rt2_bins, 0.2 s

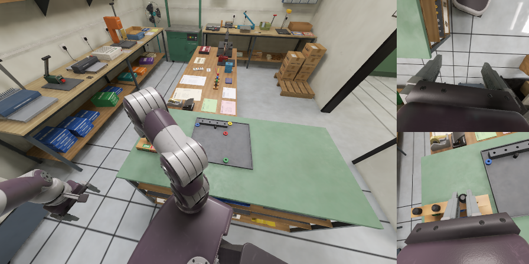R 390 -472 207, 16 -70 -70, -97 -22 0, 19. L 435 13 212, 0 0 -100, -11 99 0, 94. Base. Head -65 50. Camera -25 -71 802, 27 -58 -77, -90 -43 0

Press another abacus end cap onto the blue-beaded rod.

0 138 144 121 128 128 130 254 128 128 128 128 128 128 0 128 128 128 128 128
